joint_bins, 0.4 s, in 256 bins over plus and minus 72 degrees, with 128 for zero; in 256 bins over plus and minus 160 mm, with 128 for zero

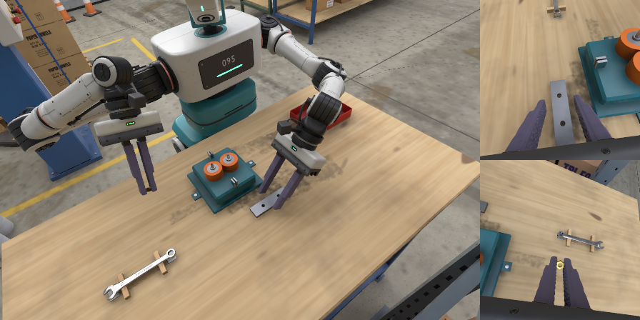R joints 116 88 -76 137 -92 108 -137, 357 -398 1019, 47 -24 -85, -5 -97 25, 12. L joints 77 2 -62 68 -94 79 -33, 508 -152 908, -4 -59 -81, -100 7 0, 52. Torso joints 262. Camera 805 -408 1488, -58 35 -74, 60 79 -10

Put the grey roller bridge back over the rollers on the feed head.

128 128 128 128 128 128 128 0 126 128 127 128 127 127 127 104 128
